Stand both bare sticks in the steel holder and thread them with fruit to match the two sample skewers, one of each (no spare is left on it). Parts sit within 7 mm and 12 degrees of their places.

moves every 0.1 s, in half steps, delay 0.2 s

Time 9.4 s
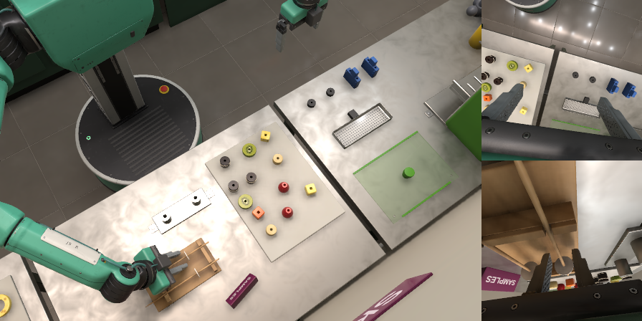C568 R464784291554577535445500584016e357705311 L539708419500600501578499563110e536666511

hold
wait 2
R500478502
R500454502
R497434508495498505500
R493432517490498511500
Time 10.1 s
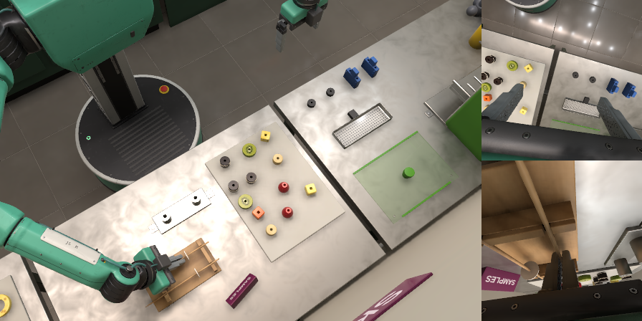C568 R464781291554577535445500584003e357702311 L539708419500600501578499563110e536666511

R494444527485498520500e518422511
R491462533481496527500e526428514
R491468533477496529500e526446512
R490470535477496531500e526458512
R489472533477496531500e534458516
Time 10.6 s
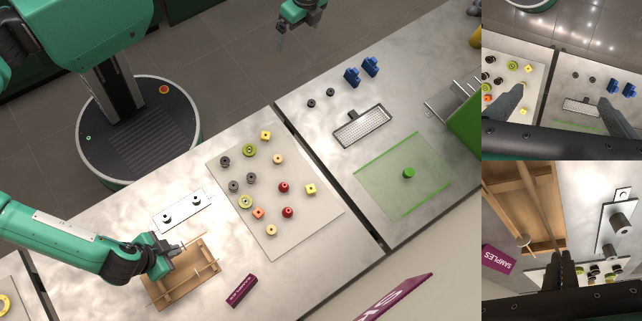C568 R463767297539588526443501582003e359684314 L539708419500600501578499563110e536666511

R489474529477496531500e538462516
R490476525475496530500e542468517
R490478523475496530500e544478515
R491482519477496531500e551476520
R494484515477498529500e557474523
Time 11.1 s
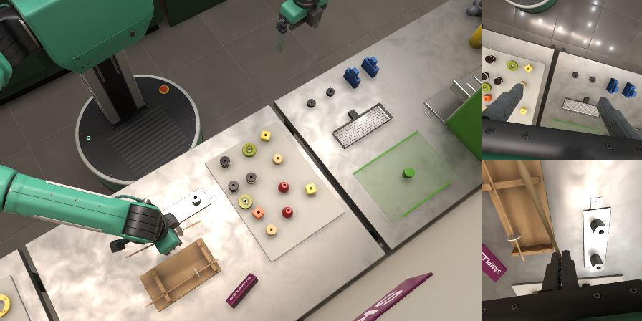C568 R460760304512599505440503580003e368674318 L539708419500600501578499563110e536666511

R492488511475496530500e558490519
R493490509477496531500e556496519
R493492507477496531500
R493492505475496528500e561498524
R493490505475498528500e556512519
